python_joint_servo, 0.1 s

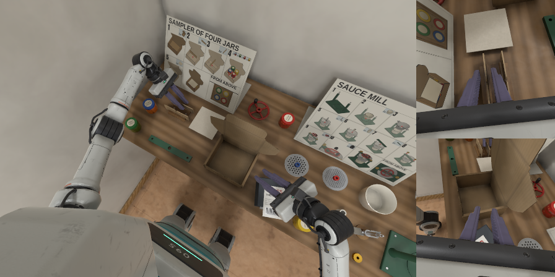R joints 21 40 -16 126 -106 82 -22, 423 -110 937, 26 66 -70, 93 -37 0, 26. L joints 58 34 -29 37 -106 97 -99, 574 342 828, 0 -53 -85, -100 0 0, 26. Torso joints 354. Base. Camera 267 -30 1624, 25 22 -94, 50 -86 -6
right.servo_j([0.363, 0.705, -0.283, 2.198, -1.856, 1.435, -0.383])
right.gripper.move(0.026)
left.servo_j([1.020, 0.596, -0.514, 0.652, -1.845, 1.693, -1.727])
left.gripper.move(0.026)
torso.move(0.354)
base.move(0.000, 0.000, 0.000)

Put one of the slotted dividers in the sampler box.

left.servo_j([1.011, 0.601, -0.513, 0.674, -1.845, 1.690, -1.717])
left.gripper.move(0.000)
